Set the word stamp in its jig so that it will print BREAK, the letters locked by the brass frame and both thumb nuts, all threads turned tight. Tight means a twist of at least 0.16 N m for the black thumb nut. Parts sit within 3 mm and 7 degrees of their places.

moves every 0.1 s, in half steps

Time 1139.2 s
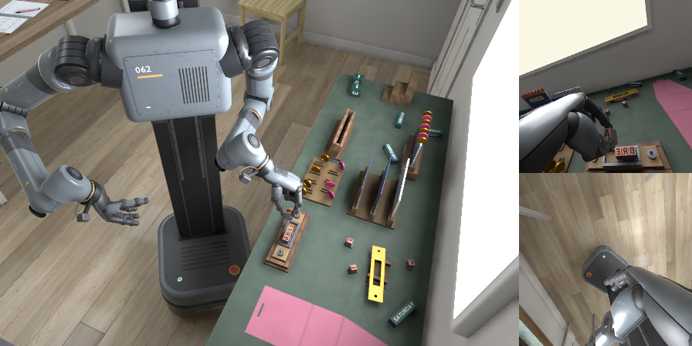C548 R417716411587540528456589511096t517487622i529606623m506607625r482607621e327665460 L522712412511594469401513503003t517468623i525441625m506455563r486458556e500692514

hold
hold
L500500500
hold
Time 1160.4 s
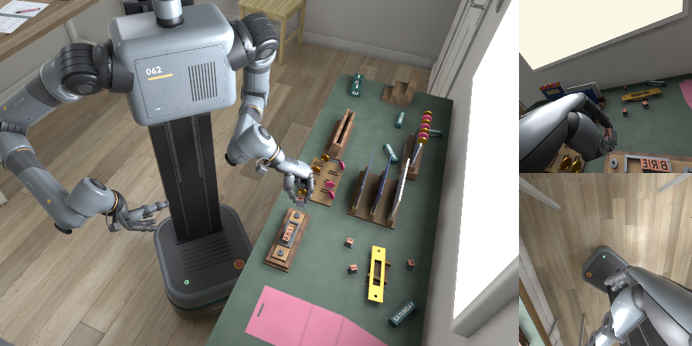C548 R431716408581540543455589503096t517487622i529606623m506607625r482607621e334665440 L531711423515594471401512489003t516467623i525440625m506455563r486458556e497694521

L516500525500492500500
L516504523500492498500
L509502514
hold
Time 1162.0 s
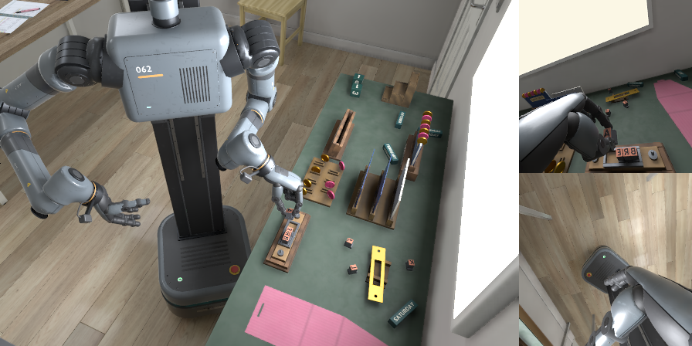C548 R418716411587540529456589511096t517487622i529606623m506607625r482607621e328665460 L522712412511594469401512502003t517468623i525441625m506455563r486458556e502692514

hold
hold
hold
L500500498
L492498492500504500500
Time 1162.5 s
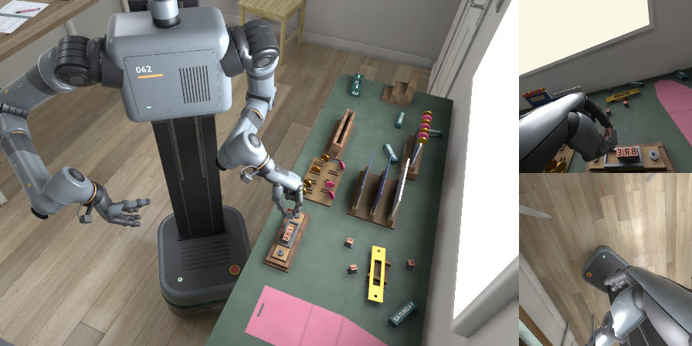C548 R418716411587540529456589511096t517487622i529606623m506607625r482607621e328665459 L522712412511594469401512502003t517468623i525441625m506455563r486458556e502692514

L484496483500506502500
L481500478500508502500
L481502480500508500500
L489502488
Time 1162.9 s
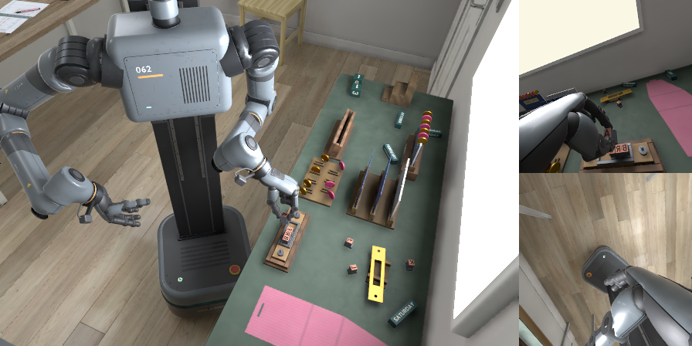C548 R418716411587540529456589511096t517487622i529606623m506607625r482607621e328665459 L518712408509594468401512507003t517468623i525441625m506455563r486458556e502694511

L497500497498502500500
L500500500
hold
B500500501
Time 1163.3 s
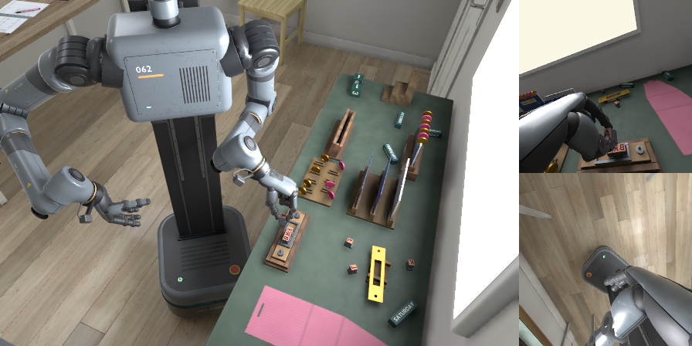C548 R418716411587540529456589511096t517487622i529606623m506607625r482607621e328665459 L518712408509594468401512508003t517468623i525441625m506455563r486458556e502694510

B500500511
B500500529
R502500500 L502500502 B500500547
B500500553
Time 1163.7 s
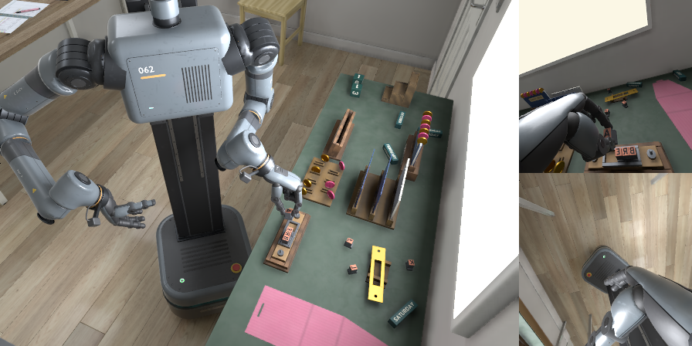C548 R423716409585540535455589507096t517487622i529606623m506607625r482607621e330665451 L523712414511594468401512500003t517468623i525441625m506455563r486458556e500694515

B500500547
B500500532
hold
hold
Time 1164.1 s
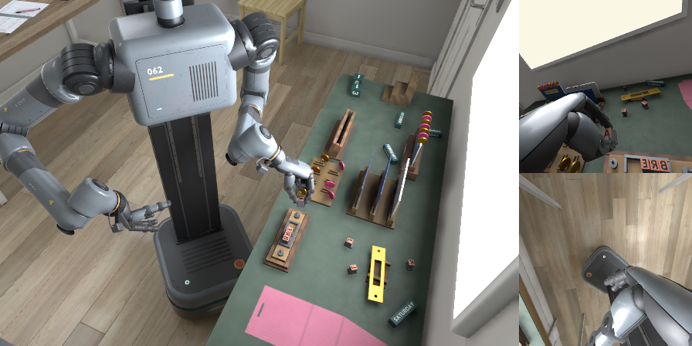C548 R432716408580540544454589503096t517487622i529606623m506607625r482607621e334665439 L531712423514594470401512490003t517468623i525441625m506455563r486458556e496693521

L498500498
hold
R500500500
hold
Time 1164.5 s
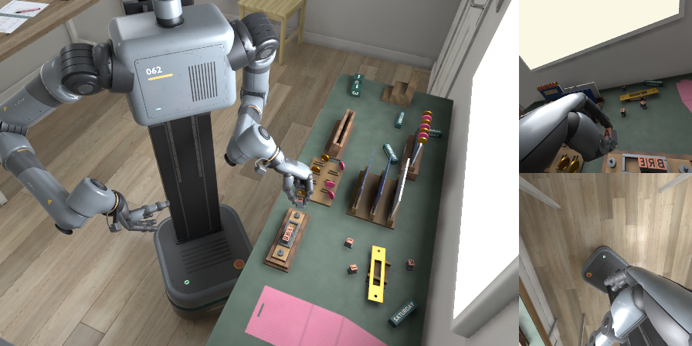C548 R431716408581540544455589503096t517487622i529606623m506607625r482607621e334665440 L530712422514594470401512491003t517468623i525441625m506455563r486458556e497694521

hold
L507498511502496500500
L513496520502494500500t503484495
L516498523500492500500
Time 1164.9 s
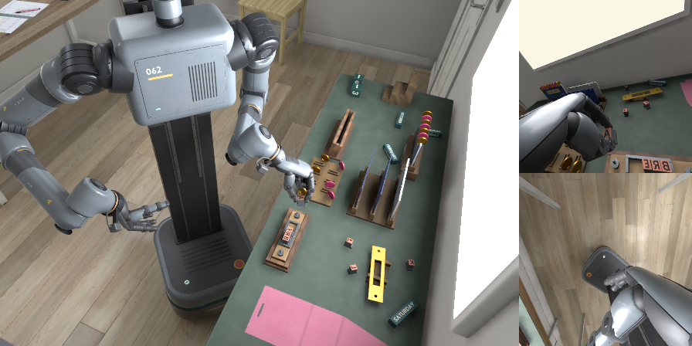C548 R431716408581540544455589503096t517487622i529606623m506607625r482607621e334665440 L531711424515594471401512489003t517468623i525441625m506455563r486458556e496693522

L516502523500492498500
L509502514
hold
hold
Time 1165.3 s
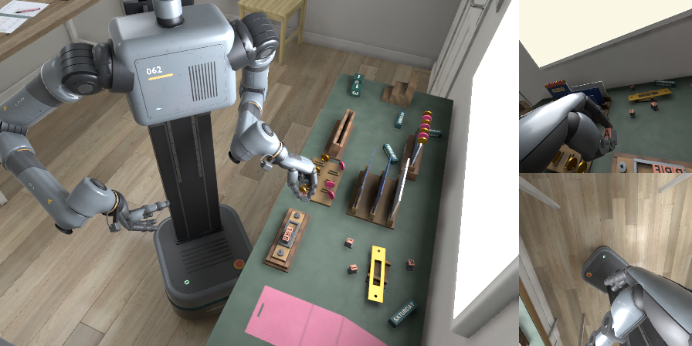C548 R431716408581540544455589503096t517487622i529606623m506607625r482607621e334665440 L534712427517594471402513485003t516468623i525441625m506455563r486458556e496692524

hold
B500500495
B500500480
B500500461
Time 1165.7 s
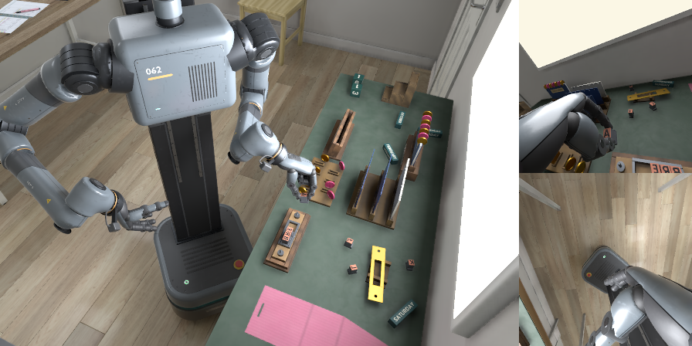C548 R430716408582540542455589504096t517487622i529606623m506607625r482607621e333665442 L533712425516594471402513487003t516468623i525441625m506455563r486458556e496692523

R498500500 L498500500 B500500449
B500500449
R498500500 L498500500 B500500460
B500500478
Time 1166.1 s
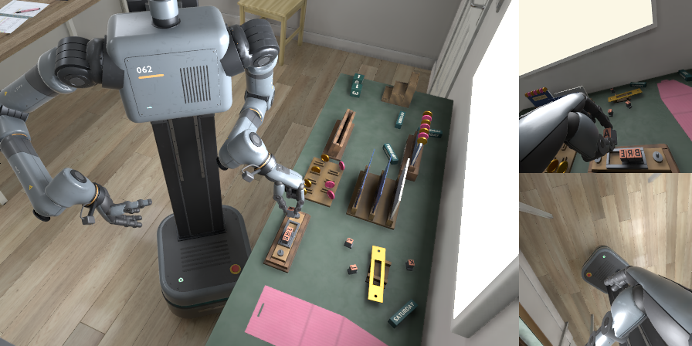C548 R418716410587540530456589510096t517487622i529606623m506607625r482607621e328665459 L522712413512594469401513502003t516468623i525441625m506455563r486458556e501692514

hold
R504500499
L502500500
hold
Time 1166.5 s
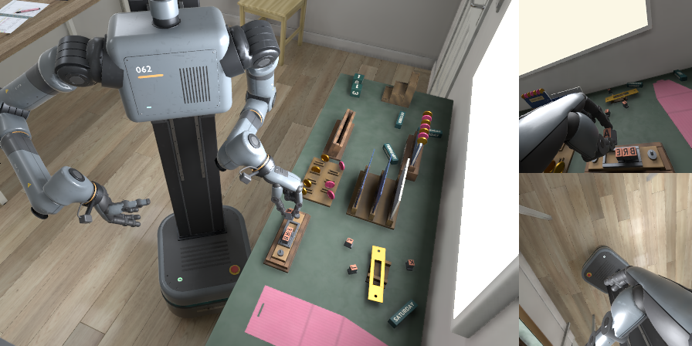C548 R418716411587540529456589511096t517487622i529606623m506607625r482607621e328665460 L522712412511594469401513502003t516468623i525441625m506455563r486458556e502692514

hold
hold
L492498492500504502500
L484496483502506502500
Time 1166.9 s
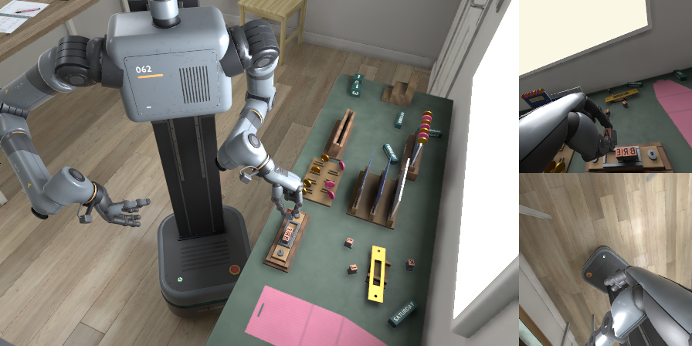C548 R418716411587540529456589511096t517487622i529606623m506607625r482607621e328665459 L522712411511594469401512504003t516468623i525441625m506455563r486458556e502692513

L481498480500506500500
L483502479498508500500
L489504488
hold
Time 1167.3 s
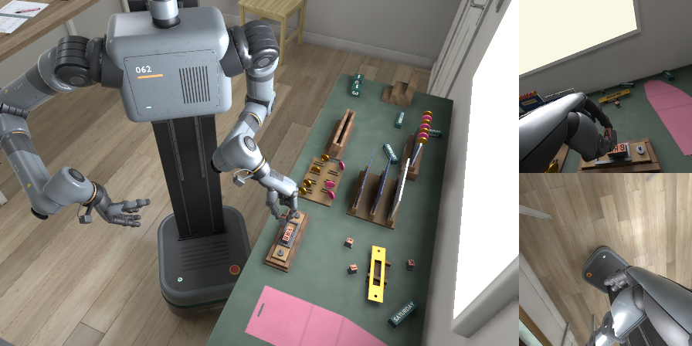C548 R418717411587540529456589511096t517487622i529606623m506607625r482607621e328665459 L518712408509594468401512508003t516468623i525441625m506455563r486458556e501694510

hold
hold
B500500501
B500500511
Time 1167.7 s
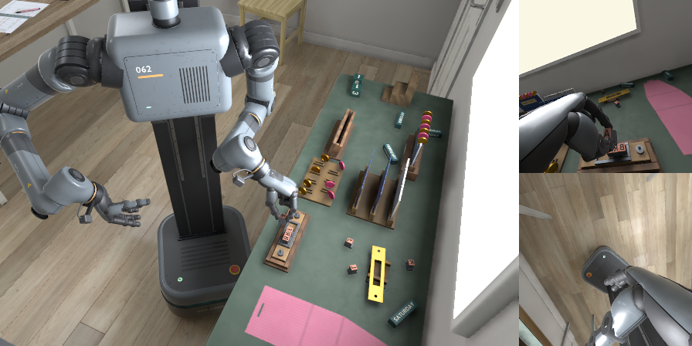C548 R418716411587540529456589511096t517487622i529606623m506607625r482607621e328665459 L518712408509594468401512508003t516468623i525441625m506455563r486458556e501694510

B500500529
R502500500 B500500546
L504500501 B500500552
B500500546
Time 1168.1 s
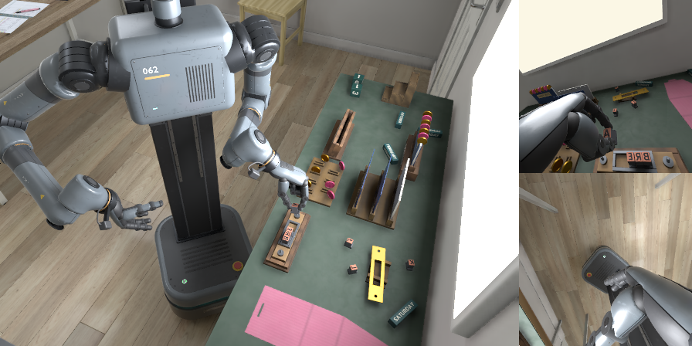C548 R428717408582540540455589505096t517487622i529606623m506607625r482607621e331665446 L528712419513594470401512495003t516468623i525441625m506455563r486458556e498694517

B500500532
hold
L496498499
hold
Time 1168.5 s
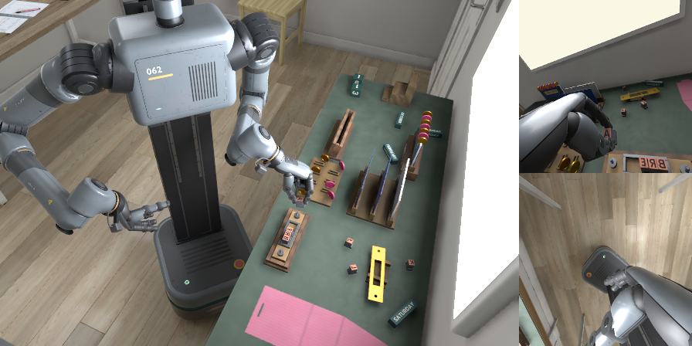C548 R431717408581540544455589503096t517487622i529606623m506607625r482607621e334665440 L530712422514594470401512491003t516468623i525441625m506455563r486458556e496694521

L500500498
hold
hold
hold
L500500502
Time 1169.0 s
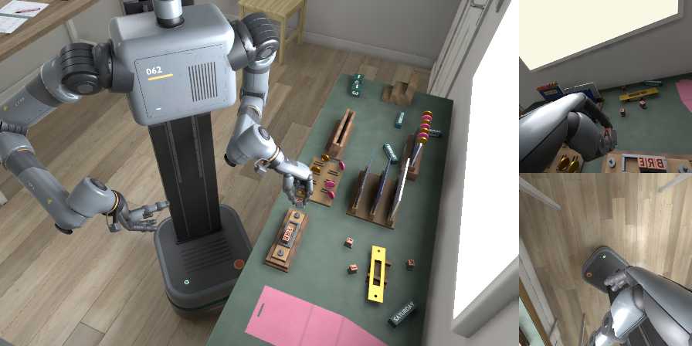C548 R431717408581540543455589503096t517487622i529606623m506607625r482607621e334665440 L530712422514594470401512491003t516468623i525441625m506455563r486458556e496694520

L507498511500496500500
L513496520502494500500
L516500523502492500500
L516504523500492498500t505484495
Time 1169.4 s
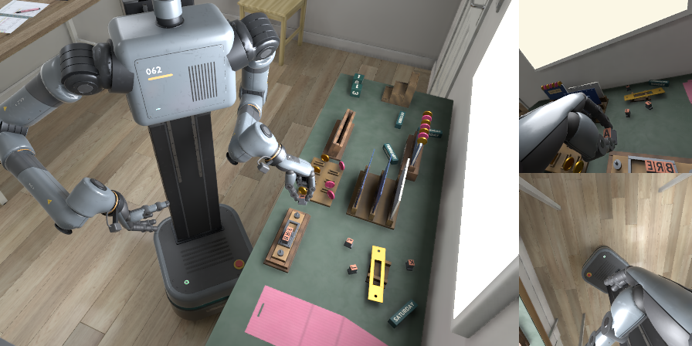C548 R431717408581540543455589503096t517487622i529606623m506607625r482607621e334665440 L532711425515595471402512487003t516468623i525441625m506455563r486458556e495693522

L509502514
L503500505500498500500
hold
hold
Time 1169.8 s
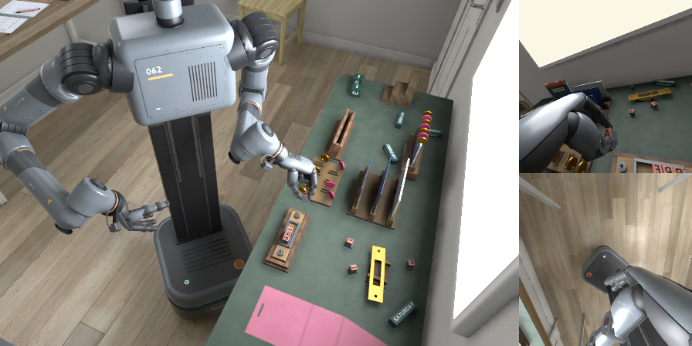C548 R431717408581540543455589503096t517487622i529606623m506607625r482607621e334665440 L534712427517594471402513485003t517468623i525441625m506455563r486458556e495692524

B500500498
B500500488
B500500471
R498500500 L498500498 B500500454
